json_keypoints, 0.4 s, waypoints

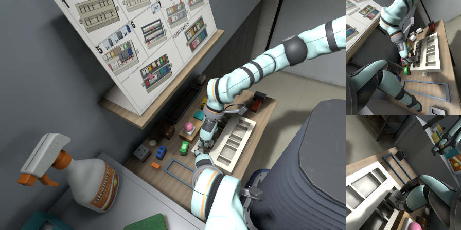R 419 112 77, 9 -15 -98, 1 99 -15, 17, tips 12 25 104, 17 54 105, 3 55 105. L 350 254 173, 0 0 -100, -71 71 0, 81, tips 13 10 103, 18 -89 104, 3 -90 105. Base. Camera 269 408 671, 43 -44 -79, -82 -56 -14
{"right": {"points": [407.7, 129.7, 195.2, 418.2, 93.2, 79.9, 418.8, 129.9, 74.3], "thumb": [12.0, 24.8, 104.1], "index": [17.5, 54.1, 105.2], "middle": [3.2, 55.0, 104.9]}, "left": {"points": [349.6, 253.9, 292.8, 313.9, 289.0, 172.7, 385.3, 218.1, 173.0], "thumb": [12.8, 10.3, 103.3], "index": [17.8, -89.0, 104.3], "middle": [3.4, -89.5, 105.3]}, "base": [0.0, 0.0, 0.000]}

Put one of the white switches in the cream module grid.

{"right": {"points": [406.4, 128.4, 187.7, 415.8, 99.5, 71.0, 416.3, 121.8, 67.7], "thumb": [13.7, 43.0, 98.0], "index": [17.0, 41.3, 100.7], "middle": [3.5, 48.9, 102.8]}, "left": {"points": [349.6, 253.9, 292.7, 314.0, 289.1, 172.6, 385.4, 218.2, 172.8]}}
